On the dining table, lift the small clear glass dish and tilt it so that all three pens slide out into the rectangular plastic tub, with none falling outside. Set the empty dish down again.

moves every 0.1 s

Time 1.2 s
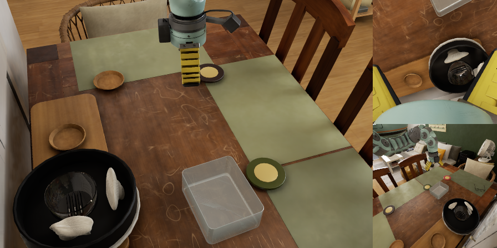C545 R506621411503600499508498400087e529574442

R500500500500500500460
R500500500500493500460
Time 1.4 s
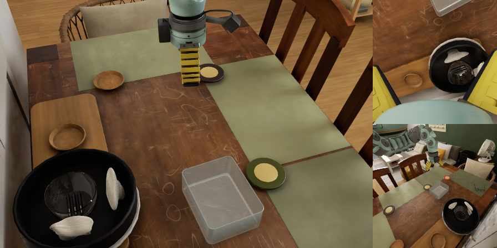C545 R506621411503600499508498400087e529574442

R500500500500482500460
R500500500499468501500
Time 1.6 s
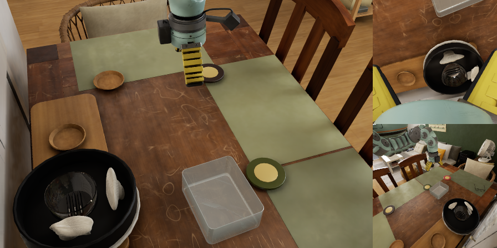C545 R506621411503600499523498403086e529574442

R500500500499455501500
R501500500499446501460
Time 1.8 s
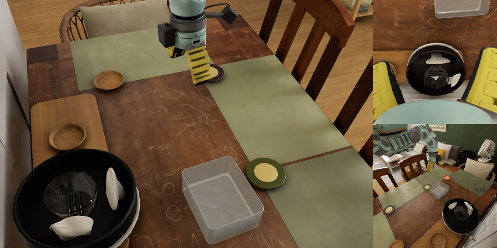C545 R506621411503600499554498416074e529574442

R500500500499443501460
R500500500498443501462
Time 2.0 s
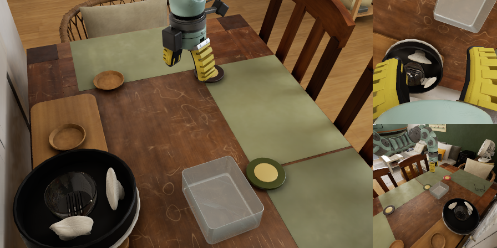C545 R506621411503600499582497443058e529574442

R500500500498443501500
R500500500498442501500
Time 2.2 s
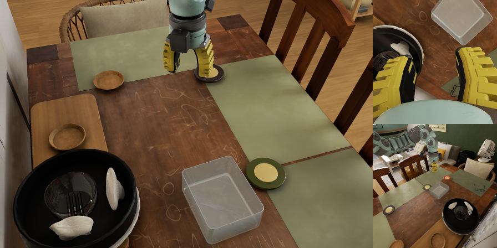C545 R506621411503600498598496478041e529574442

R500500500499442502500
R500500500499443502500
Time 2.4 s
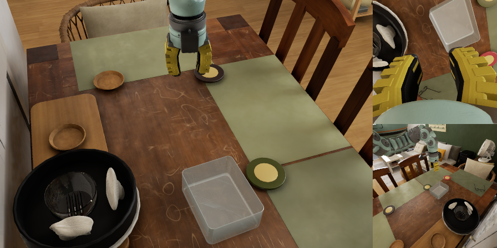C545 R506621411503600499598497518033e529574442

R500500500499443501500
R500500500498443501500
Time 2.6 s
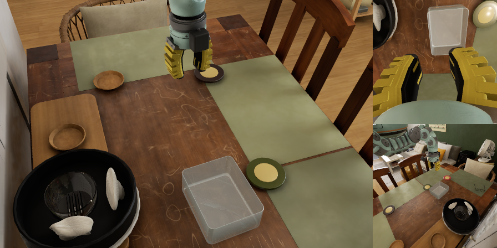C545 R506621411503600499584498554033e529574442

R500500500498443501500
R500500500499448501500
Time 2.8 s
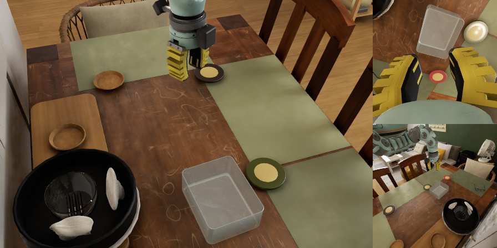C545 R506621411503600498558499582033e529574442

R500500500499456501500
R492502499499469503500
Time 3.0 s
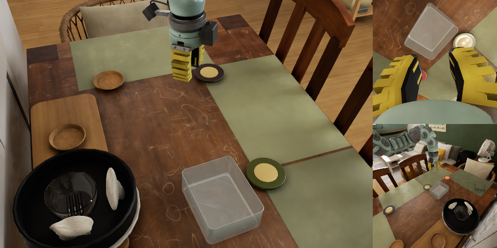C545 R506621411503600498533500594033e529574442

R482504498499482507500
R468505496498489511500
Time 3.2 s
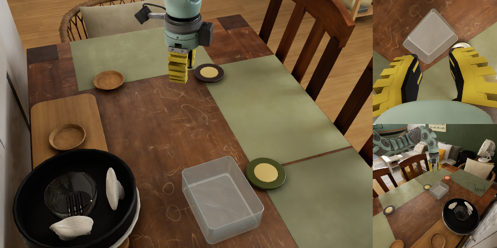C545 R503622410500600498524502597033e528575442

R459507494497489514500
R453508493496488516500
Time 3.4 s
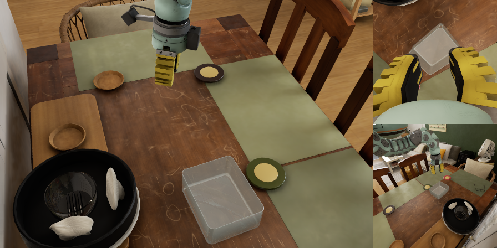C545 R493624408488599495514507599033e526577442

R451508493496488516500
R451508493496488516500
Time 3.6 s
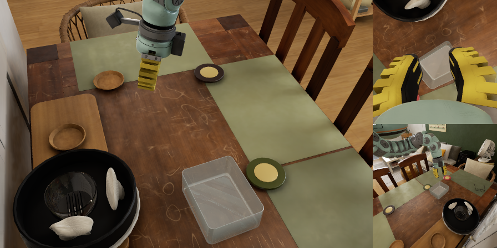C545 R486625407481598492507509599033e522580442

R451508493496488516500
R452508493495488517500
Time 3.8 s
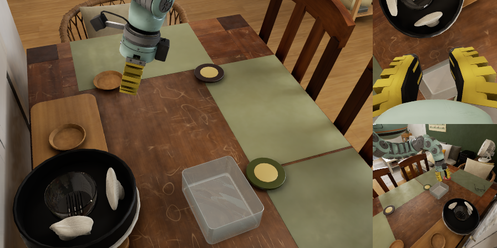C545 R474628406469594487495512599033e518583442

R452507493495488517500
R452507493495488517500
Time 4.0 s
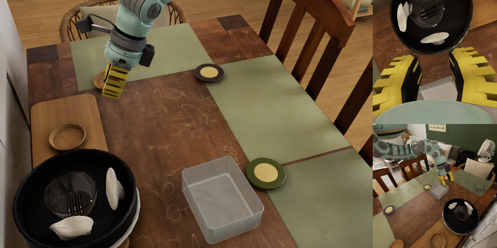C545 R465629404460590481486514598033e514586443

R451507493495488517500
R451508493495488516500
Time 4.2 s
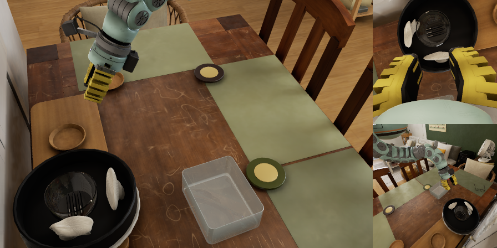C545 R455631403452584475476515596033e509589445

R452508493496487516500
R453506493496488516500
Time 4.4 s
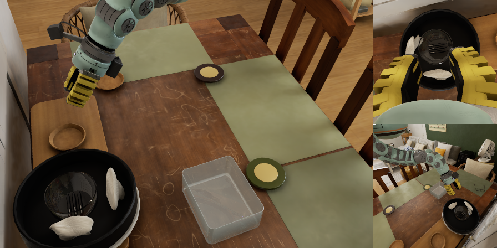C545 R447632402448580471469514594033e503592447

R457506493496488515500
R465504495496491512500
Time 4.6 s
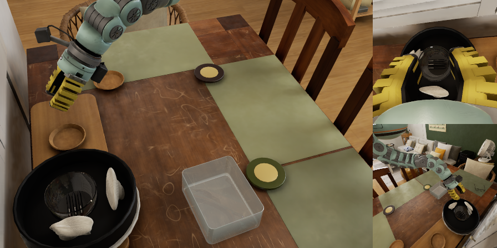C545 R437634400442572463458512590033e497595448

R477504496497494508500
R488502498497497505500
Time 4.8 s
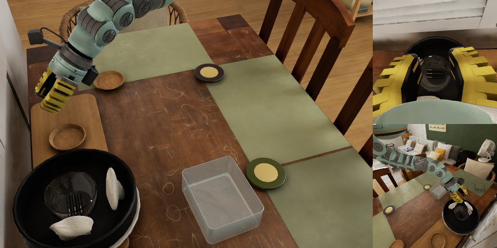C545 R433635400439569460454511588033e493596450

R495501499498498502500
hold
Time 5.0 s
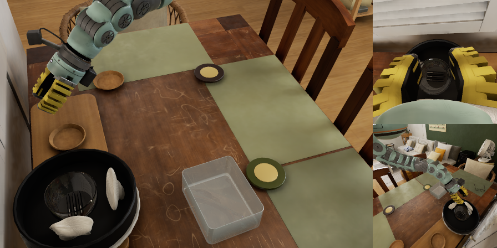C545 R432635400439568459453511588033e493596450

hold
hold
hold
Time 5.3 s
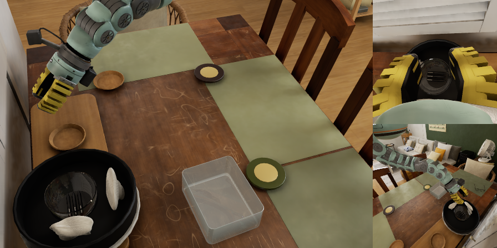C545 R432635400439568458453512588033e492596450

R500503499e500505500
R500508500e500510500
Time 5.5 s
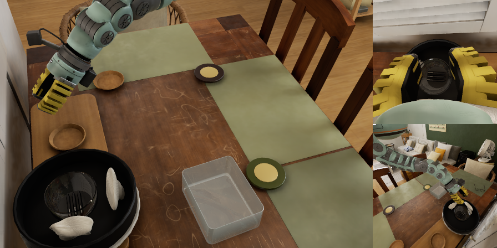C545 R432636399439568458453512588033e492597450

R501515500e500516500
R501520500e500520500
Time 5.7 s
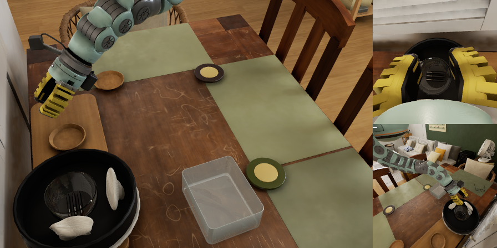C545 R432639399439568458453512587033e492600450

R500525500e499524501
R499529500e498525501
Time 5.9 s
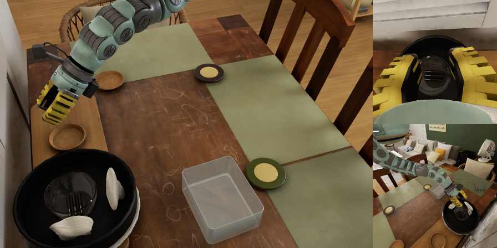C545 R432644400439568459453512588033e492604451

R500527500e499524501
R500523500e500522500
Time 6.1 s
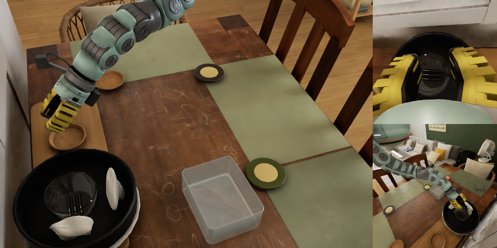C545 R432650399439568458453512588033e492609451

R500520500e501522500
R500522500e500523500
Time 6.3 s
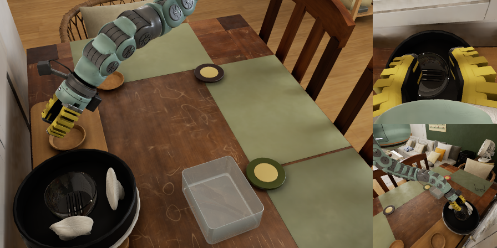C545 R432654400439568458453512588033e492614451

R501522500e501523500
R500522500e500522500
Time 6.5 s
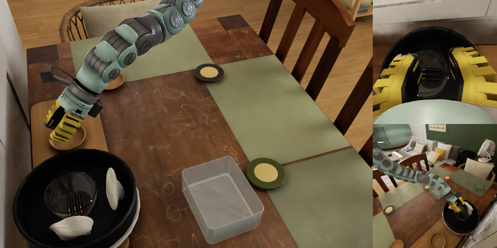C545 R432658399439568458453512588033e492618451

R499521500e500521500
R500520500e500521500
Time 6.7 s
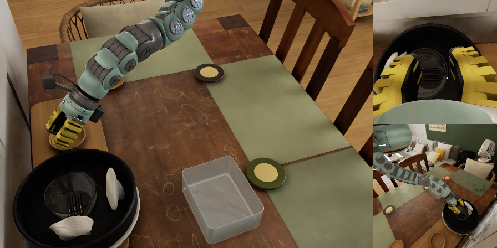C545 R432663399439568458453512588033e492623451

R500520499e500521499
R500523500e500523500
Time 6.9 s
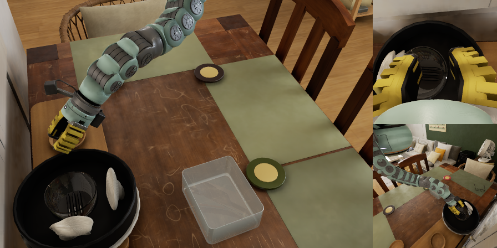C545 R432667399439568458453512588033e492627451

R500523500e500523500
R500522500e500522500
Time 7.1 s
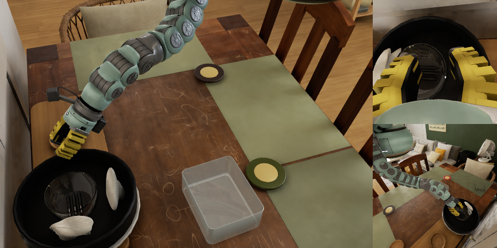C545 R432670399439568458453512588033e492632451

R499523501e500522500
R500523500e500523500
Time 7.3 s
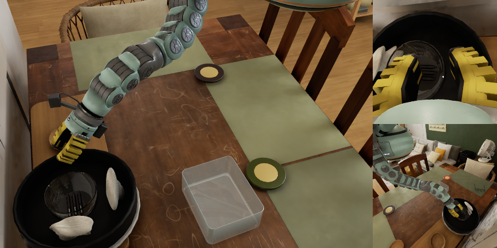C545 R432676400439568458453512588033e492636451

R501522500e501523500
R501521499e501523499
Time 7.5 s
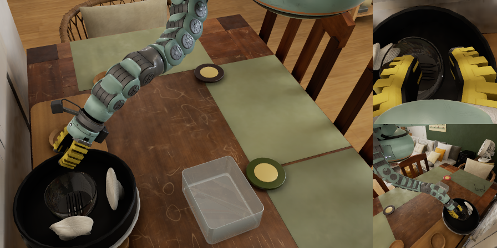C545 R432681400439568458453512588033e492641451

R500519500e501522499
R500514500e501518499
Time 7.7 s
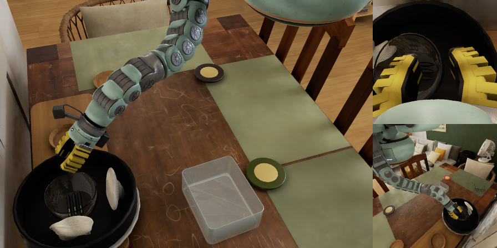C545 R432684399439568458453512588033e492645451

R500508500e500510500
hold
